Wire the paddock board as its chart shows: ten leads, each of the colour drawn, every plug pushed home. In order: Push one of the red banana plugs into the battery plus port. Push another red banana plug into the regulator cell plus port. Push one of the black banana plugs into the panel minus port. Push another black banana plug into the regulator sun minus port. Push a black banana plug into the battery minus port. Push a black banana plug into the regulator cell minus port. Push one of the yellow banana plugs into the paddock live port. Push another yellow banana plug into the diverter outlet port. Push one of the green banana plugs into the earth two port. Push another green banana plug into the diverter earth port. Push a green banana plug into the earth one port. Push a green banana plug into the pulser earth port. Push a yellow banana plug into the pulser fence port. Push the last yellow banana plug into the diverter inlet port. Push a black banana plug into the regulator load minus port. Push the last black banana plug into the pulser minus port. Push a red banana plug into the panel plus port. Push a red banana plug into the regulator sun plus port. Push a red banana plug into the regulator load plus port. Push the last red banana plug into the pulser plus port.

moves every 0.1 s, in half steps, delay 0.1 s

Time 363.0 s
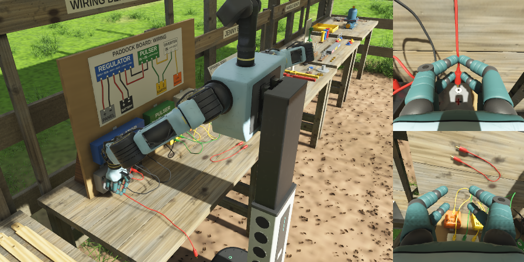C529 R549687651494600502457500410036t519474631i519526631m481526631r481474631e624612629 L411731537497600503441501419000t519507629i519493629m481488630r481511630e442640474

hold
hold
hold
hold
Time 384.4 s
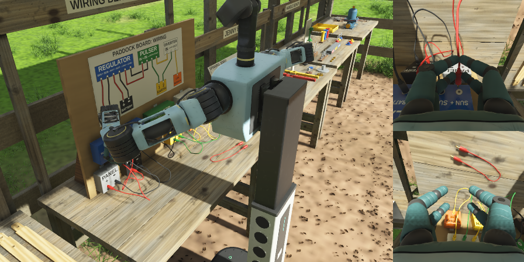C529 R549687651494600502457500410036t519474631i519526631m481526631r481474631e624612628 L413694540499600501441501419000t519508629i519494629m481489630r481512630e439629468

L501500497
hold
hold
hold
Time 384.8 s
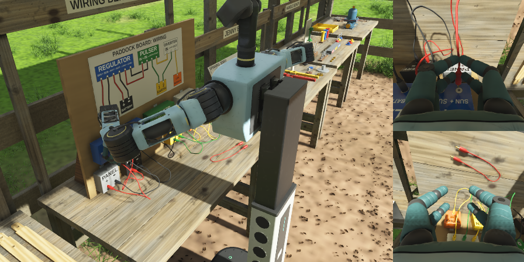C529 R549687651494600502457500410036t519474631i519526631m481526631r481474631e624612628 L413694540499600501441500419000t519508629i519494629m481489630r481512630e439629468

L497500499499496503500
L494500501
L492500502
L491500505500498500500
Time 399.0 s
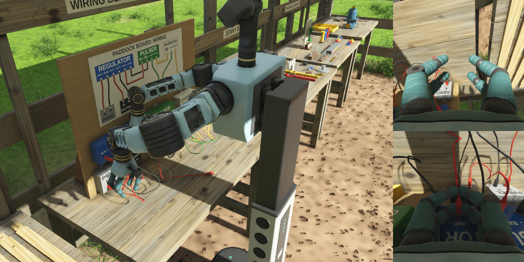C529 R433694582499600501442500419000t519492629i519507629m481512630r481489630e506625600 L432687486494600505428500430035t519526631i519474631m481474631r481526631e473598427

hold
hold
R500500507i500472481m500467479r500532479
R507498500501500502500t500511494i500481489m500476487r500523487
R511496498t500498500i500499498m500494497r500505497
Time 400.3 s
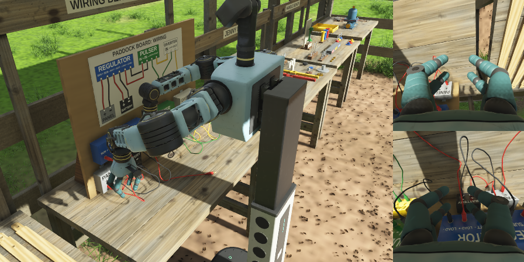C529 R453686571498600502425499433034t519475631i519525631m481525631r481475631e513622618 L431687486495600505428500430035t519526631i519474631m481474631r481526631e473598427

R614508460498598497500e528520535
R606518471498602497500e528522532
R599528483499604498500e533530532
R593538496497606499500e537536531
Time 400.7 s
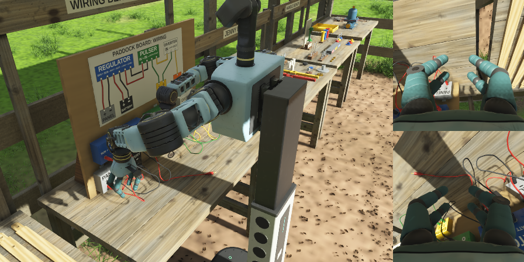C529 R471689565499600502401499486035t519474631i519526631m481526631r481474631e518626625 L431687486495600505428500430035t519526631i519474631m481474631r481526631e473598427

R587546506497608499500e545544532
R584552515497608499500e550544533 L503498501
R581558522499606498500e556546532
R580562529499606498500e563548532
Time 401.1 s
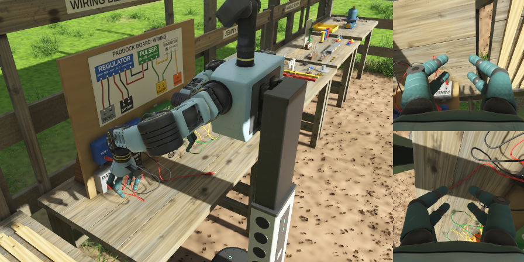C529 R487699568500600501416499555035t519474631i519526631m481526631r481474631e527633631 L431687486495600505428500430035t519526631i519474631m481474631r481526631e473598427

R581568533499606498500e572550531
R583574537499604498500e583552530
R583582537500600500500e587548525
R577588535500590500500
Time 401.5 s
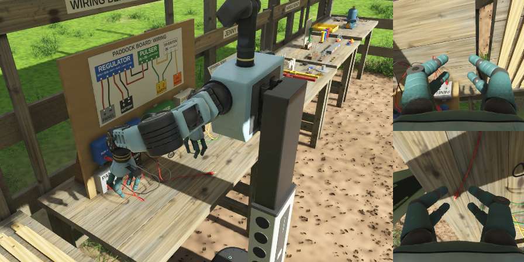C529 R500712575501600500463500593035t519474631i519526631m481526631r481474631e540642636 L431687486495600505428500430035t519526631i519474631m481474631r481526631e473598427

R566590533500576500500
R552582525500552500500
R538568517501532502500
R522542510
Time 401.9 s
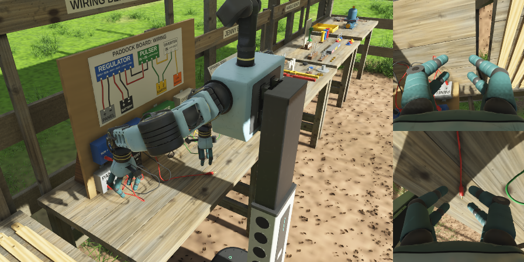C529 R508725578501600500492500600035t519474631i519526631m481526631r481474631e552649637 L431687486495600505428500430035t519526631i519474631m481474631r481526631e473598427

hold
hold
R503500501500500500500
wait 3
R502500499
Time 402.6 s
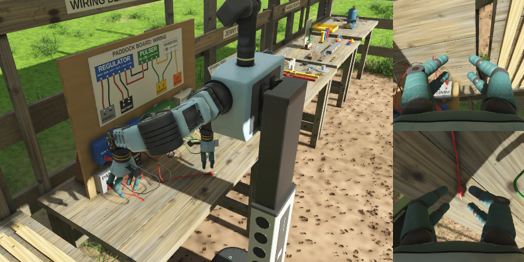C529 R509727579500600500494500600035t519474631i519526631m481526631r481474631e553649637 L431687486495600505428500430035t519526631i519474631m481474631r481526631e473598427

hold
hold
R502500499
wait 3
R498512504500494500500t500510500i500490500m500495500r500510500
R492524507498488501500
R490540506498482501500t500505500i500495500m500495500r500505500
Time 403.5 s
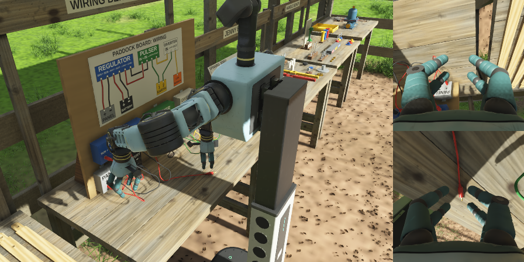C529 R508730579500600500490500600020t519482631i519518631m481522631r481482631e553650637 L431687486495600505428500430035t519526631i519474631m481474631r481526631e473598427

R492546502498478501500t500503500i500496500m500495500r500504500e485506490
R496550500499480503500t500502500m500495500e486508488
R500546500501486502500t500501500m500498500
R503540501t500506498i500491497m500491497r500509497
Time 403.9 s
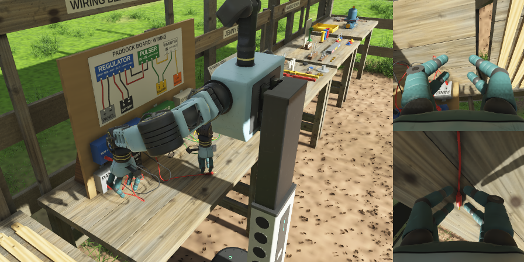C529 R507737580500600500480500598016t519484631i519516631m481518631r481484631e550651635 L431687486495600505428500430035t519526631i519474631m481474631r481526631e473598427

R503532501t500501500i500499500m500498500r500501500
R503522501m500499500
R503514501t500498501
R503508501
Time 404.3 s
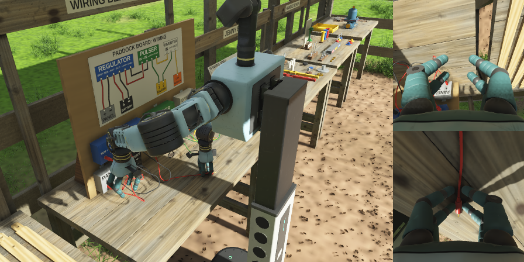C529 R507742580500600500479500598013t519485631i519514631m481515631r481486631e550653633 L431687486495600505428500430035t519526631i519474631m481474631r481526631e473598427

R503506501t500505500i500495500m500496500r500504500
Ri500495500
R501506502r500505500
Rt500502499i500495498m500495498r500506498
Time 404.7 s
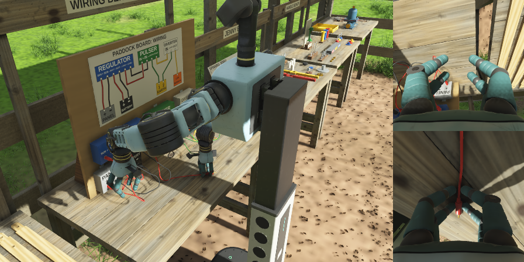C529 R507742579500600500479500598004t519490631i519510631m481514631r481487631e550653633 L431687486495600505428500430035t519526631i519474631m481474631r481526631e473598427

R501508502t500510495i500484492m500482492r500519492
Rt500516491i500475485m500472485r500528485
R502508503t500517491i500475485m500472485r500529484
R502508503
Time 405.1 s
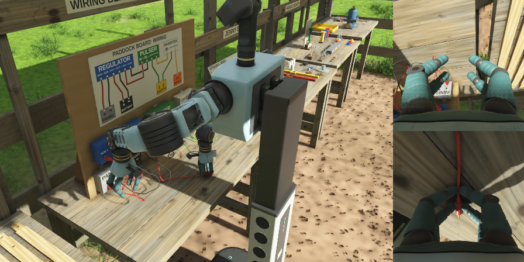C529 R507742579500600500479500598001t519491630i519508630m481512630r481488630e550653633 L431687486495600505428500430035t519526631i519474631m481474631r481526631e473598427

hold
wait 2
R501480502501498502500
R499450498500494500500
R498414492498474501500e488464526
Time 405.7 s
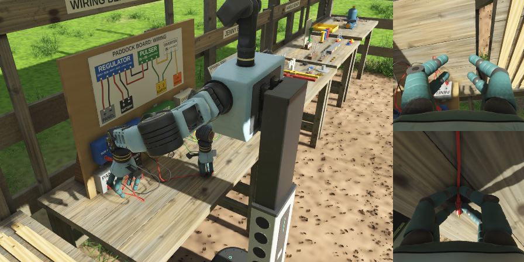C529 R507740579500600500478500598001t519491630i519508630m481512630r481489630e550653634 L431687487495600505428500430035t519526631i519474631m481474631r481526631e473598427

R497394488500450500500e476450530
R496382486500426500500e465440528
R491380485500412500500e459434525
R487382487502404499500e456430519
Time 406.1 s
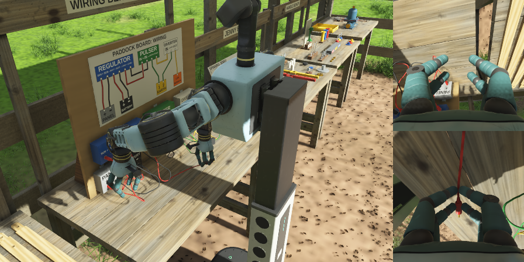C529 R505718577500600500439500579001t519491630i519508630m481512630r481489630e546643639 L431687486495600505428500430035t519526631i519474631m481474631r481526631e473598427

R485388490502400499500e455428515
R481394495501396497500e458428511
R474402504501394497500e464428510
R464414514502394499500e470430509
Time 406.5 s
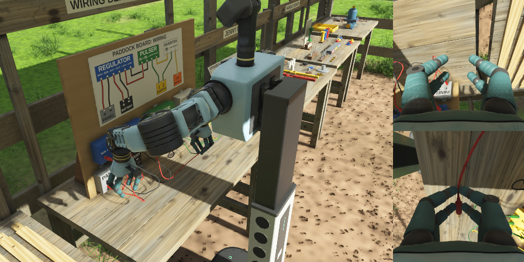C529 R502702576500600500407500537001t519491630i519508630m481512630r481489630e539631641 L431687486495600505428500430035t519526631i519474631m481474631r481526631e473598427

R454424528502396499500
R444440538500398500500
R435452548500398500500
R427464557500398500500
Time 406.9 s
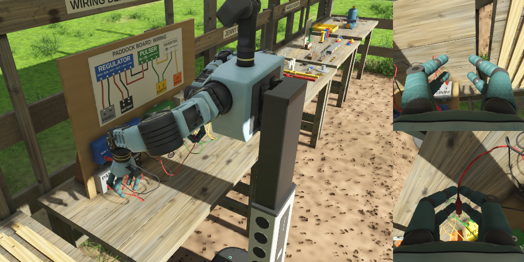C529 R492691582500600501403500477001t519491630i519508630m481512630r481489630e536621642 L431687486495600505428500430035t519526631i519474631m481474631r481526631e473598427

R421474566500400500500
R411488577501404502500
R404502581501414502500e479486489
R403520579501440502500e470498481
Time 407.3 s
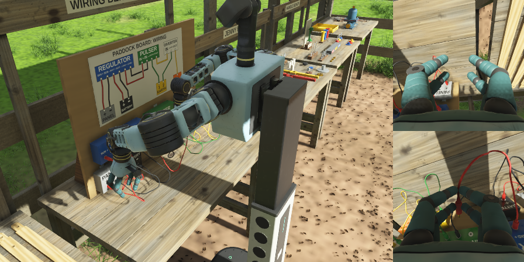C529 R474689595500600500435500424001t519491630i519508630m481512630r481489630e534617642 L431687486495600505428500430035t519526631i519474631m481474631r481526631e474598427

R410532572501468502500
R426532560
R444526547
R466514529
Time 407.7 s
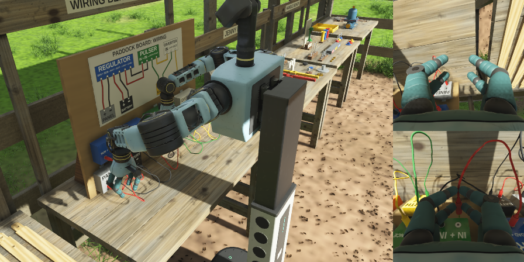C529 R461693605500600500442500419001t519491630i519508630m481512630r481489630e529619638 L431687486495600505428500430035t519526631i519474631m481474631r481526631e474598427

hold
hold
hold
hold
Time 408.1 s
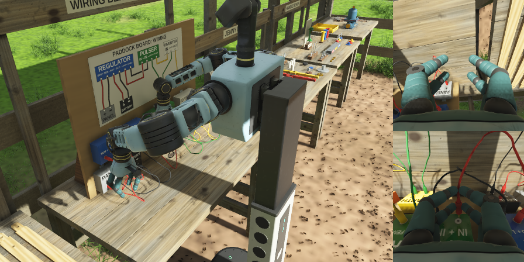C529 R460694606499600501441500419001t519491630i519508630m481512630r481489630e528620637 L431687486495600505428500430035t519526631i519474631m481474631r481526631e474598427

hold
hold
hold
R502498503501500502500
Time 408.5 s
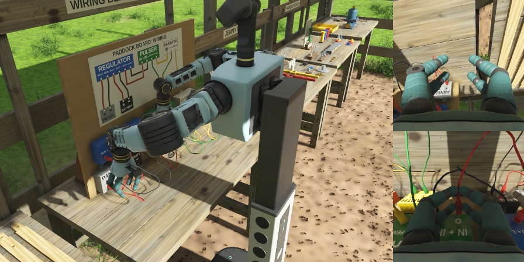C529 R460694606499600501441500419001t519491630i519508630m481512630r481489630e528620637 L431687486495600505428500430035t519526631i519474631m481474631r481526631e474598427

R498498508
R494498510
R493500509501500502500
R492500507
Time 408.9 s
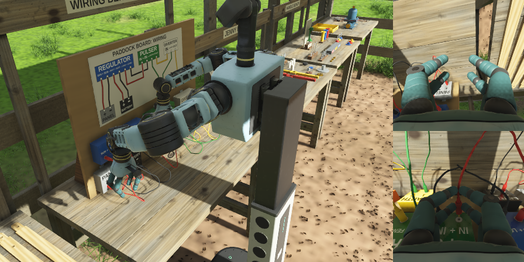C529 R459694608498600501441500419001t519491630i519508630m481512630r481489630e528620637 L431687486495600505428500430035t519526631i519474631m481474631r481526631e474598427

R492498507
R493498509
R495498508
hold
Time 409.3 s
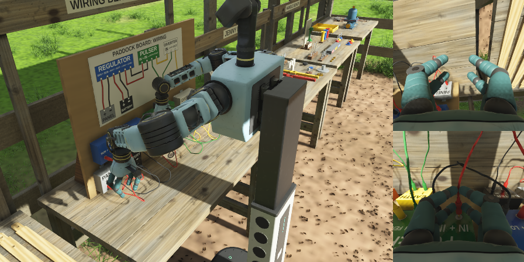C529 R457694609498600502441500419001t519491630i519508630m481512630r481489630e527620636 L431687486495600505428500430035t519526631i519474631m481474631r481526631e474598427

R499498503
hold
hold
Rt500518490i500473483m500471483r500530482
R499500503t500521488i500469479m500466479r500534478
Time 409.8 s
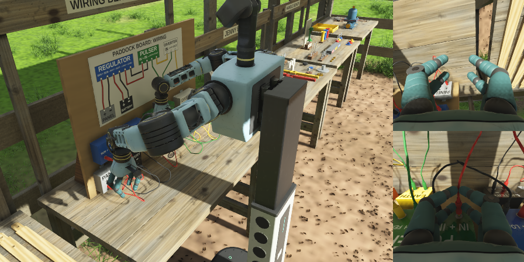C529 R457694609498600502441500419001t519492630i519508630m481512630r481489630e527620636 L431687486495600505428500430035t519526631i519474631m481474631r481526631e474598427

R494500506i500468478m500466478r500535477
R491500508
R490500511
R487500513m500466478
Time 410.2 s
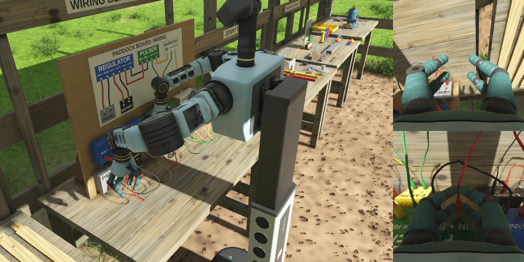C529 R456694610498600502441500419000t519492630i519508630m481511630r481489630e526620635 L432687486495600505428500430035t519526631i519474631m481474631r481526631e473598427

R487502513t500519489i500471481m500469481r500532480
R487502513t500516491i500475485m500473485r500528484
R486500515t500517491i500474484m500472484r500529483
R482502517t500518490i500473483m500471483r500530482
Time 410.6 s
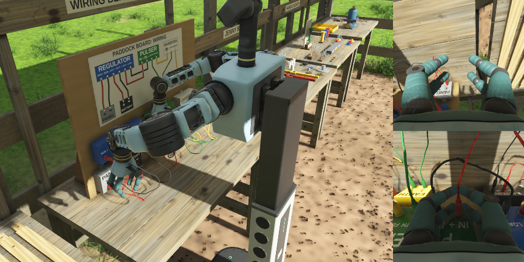C529 R455694610499600501442500419001t519491630i519508630m481511630r481489631e525621634 L432687486494600505428500430035t519526631i519474631m481474631r481526631e473598427

R479502520i500472482m500470482r500531481
R479502520t500517492i500474485m500473485r500528484
Rt500513494i500480489m500479489r500523488
Rt500509496i500486493m500485493r500517492
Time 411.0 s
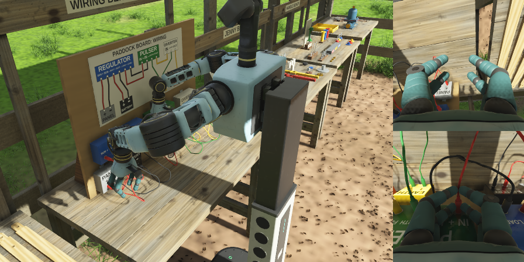C529 R454694611499600501441500419001t519491630i519508630m481511630r481489631e524621633 L432687486494600505428500430035t519526631i519474631m481474631r481526631e473598427

Rt500505499i500492497m500491497r500511496
Rt500503499i500494498m500494498r500508497
Rr500509497
Rm500493498
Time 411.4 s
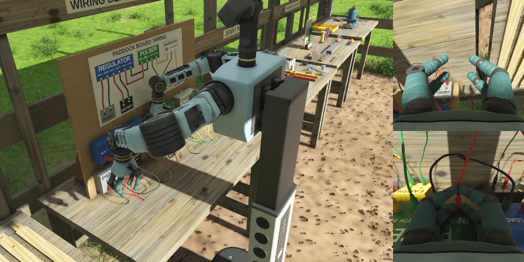C529 R452694612498600501441500419000t519493630i519507630m481511630r481488631e524621633 L432687486495600505428500430035t519526631i519474631m481474631r481526631e473598427

hold
hold
hold
hold
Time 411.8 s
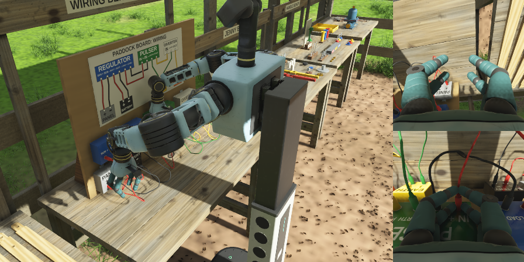C529 R452694612498600502441500419000t519493630i519507630m481511631r481488631e524621633 L432687486495600505428500430035t519526631i519474631m481474631r481526631e473598427

hold
R510502497 Lt500509500i500491500m500492500r500509500
R517500490t499497500i500501499m500497498r500504498 Lt500521500i500480500m500480500r500521500
R519498489t499491501i500509501m500504500r500496500 Lt500531500i500469500m500469500r500531500
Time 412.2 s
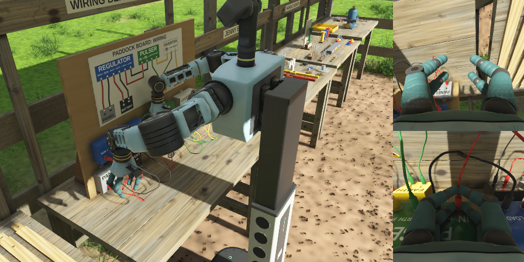C529 R453694612498600502441500419000t519491630i519507629m481512630r481488631e525620634 L431687487495600505428500430062t519540631i519462632m481462632r481538632e473598427

R521494488t500488501i500513501m500508500r500493500e507490508 Lt500529501i500467500m500467500r500533500
R528478481t500491501m500508500r500493500 Lt500521499m500477499r500523499
R541462475m500506501
R573456475499498498500m500502500 Li500496499
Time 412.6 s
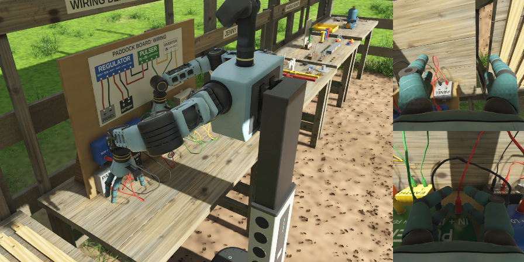C529 R457691609498600502441500419021t518481631i519519631m481519631r481481631e527618636 L431687486495600505428500430112t519565631i519435631m481436631r481565631e474598427

R604460487500496500500t500493500i500507500m500507500r500493500
R633474516500494500500t500482500i500518500m500518500r500482500
R647488547500494500500t500471500i500529500m500529500r500471500e627480564
R654498571500492500500t500465500i500536500m500536500r500464500e648484556
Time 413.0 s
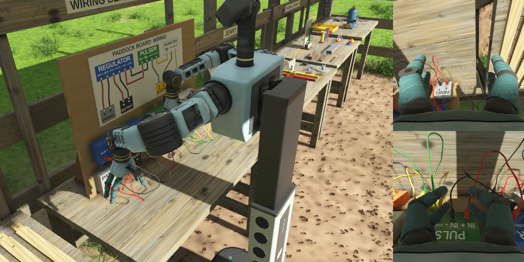C529 R479685612496600502444500417065t518458631i519540631m481540632r481460632e543614647 L431687486495600505428500430112t519566631i519434631m481435631r481566631e474598427

R656502577500492500500t500471500i500532500m500532500r500468500e664484544
R655502580500490500500t500482499
R655504580500490500500r500490499
R653502581502490499500t500498500m500503499
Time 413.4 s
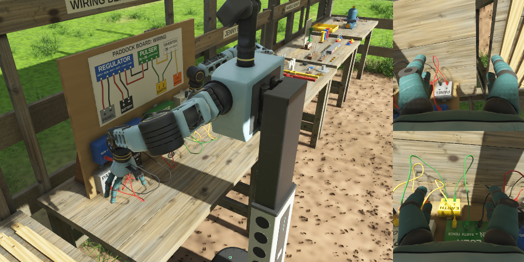C529 R502686624495600502448499414112t518434631i519565631m481566632r481435632e573612653 L431687487495600505428500430112t519566631i519434631m481435631r481566631e474598427

R653502581502490499500
R653504581502490499500
R653504581502492499500
R646504576503494501500
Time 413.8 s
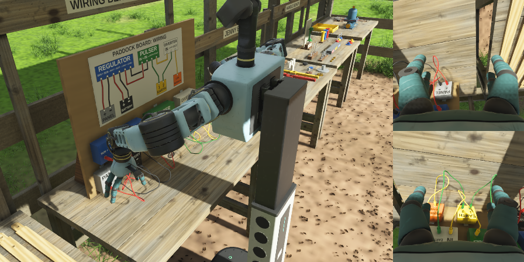C529 R530686640493600502454499411112t518434631i519566631m481566631r481434631e604612644 L432687487495600505428500430112t519566631i519434631m481435631r481566631e474599427

R634502569502494499500
R610502555502496499500
R584502543502496499500
R551502528
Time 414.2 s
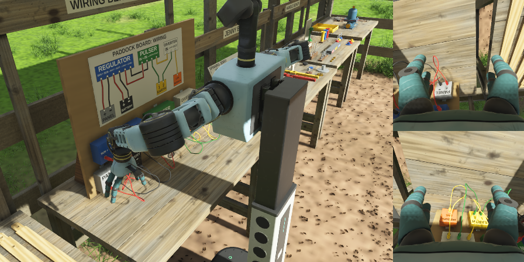C529 R547687649493600502456499410112t518434631i519566631m481566631r481434631e622611630 L432687487495600505428500430112t519566631i519434631m481435631r481566631e473599427

hold
hold
hold
hold
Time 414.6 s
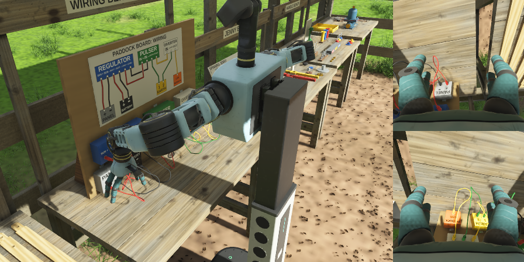C529 R550687651493600503457500410112t518434631i519566631m481566631r481434631e624611628 L432687487495600505428500430112t519566631i519434631m481435631r481566631e473599427

hold
hold
hold
hold
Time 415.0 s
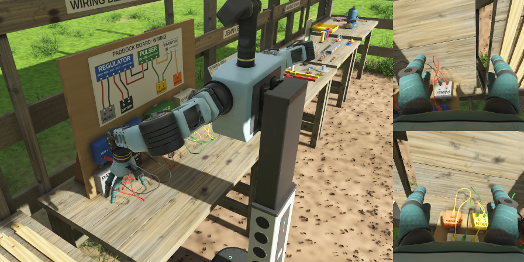C529 R550687651493600503457500410112t518434631i519566631m481566631r481434631e624611628 L432687487495600505428500430112t519566631i519434631m481435631r481566631e473599427

hold
hold
hold
